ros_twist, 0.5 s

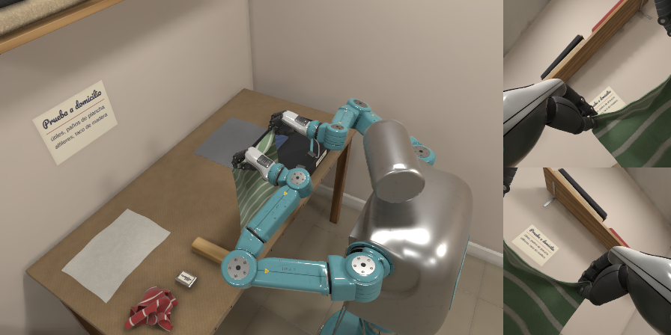R 533 -101 1229, 79 0 -62, 62 0 79, 0, tips 16 41 122, 22 53 124, 4 53 124. L 534 105 1228, 79 -1 -62, -62 0 -79, 0, tips 15 -39 125, 24 -51 126, 4 -49 126. Base. Camera -4 784 2006, 43 -60 -68, -84 -54 -6

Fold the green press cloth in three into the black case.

right_twist: {linear: {x: 0.000, y: 0.000, z: 0.000}, angular: {x: 0.00, y: 0.00, z: 0.00}}
right_gripper: {position: 0.000}
right_thumb: {thumb_x: 0.000, thumb_y: 0.000, thumb_z: 0.000}
right_index: {index_x: 0.000, index_y: 0.000, index_z: 0.000}
right_middle: {middle_x: 0.000, middle_y: 0.000, middle_z: 0.000}
left_twist: {linear: {x: 0.000, y: 0.000, z: 0.000}, angular: {x: 0.00, y: 0.00, z: 0.00}}
left_gripper: {position: 0.000}
left_thumb: {thumb_x: 0.000, thumb_y: 0.000, thumb_z: 0.000}
left_index: {index_x: 0.000, index_y: 0.000, index_z: 0.000}
left_middle: {middle_x: 0.000, middle_y: 0.000, middle_z: 0.000}
cmd_vel: {linear: {x: 0.017, y: -0.150}, angular: {z: 0.000}}
